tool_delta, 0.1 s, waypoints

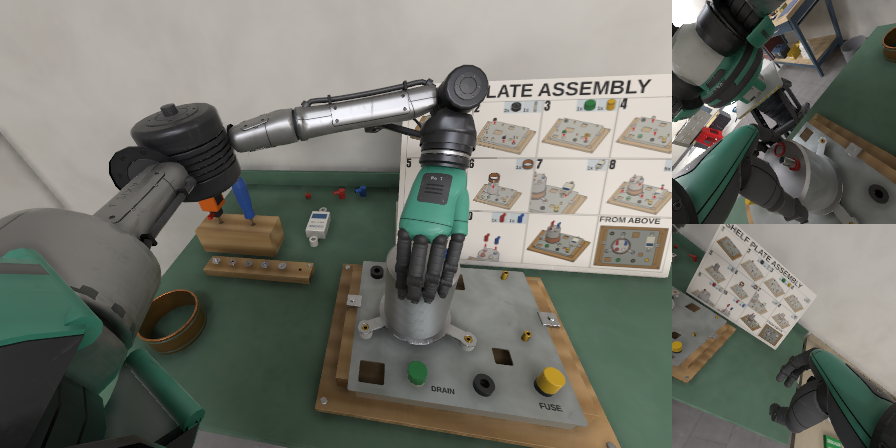R 483 158 29, 0 100 0, 25 0 97, 31, tips 15 24 124, 24 70 126, 6 70 125, -10 40 66, -22 39 59. L 91 312 276, 6 100 -2, 43 -1 90, 94, tips 15 8 124, 21 -100 125, 4 -101 126, -12 -98 122, -28 -97 106. Base. Head 34 33. Camera 490, -5 64 77, 100 8 0

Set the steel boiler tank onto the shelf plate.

R501500500500500499500t500500500i500501500m500500500r500500500l500500499 L500500499500500500502t500502500i500499500m500498500r500499500l500498499 B500500500 E499500
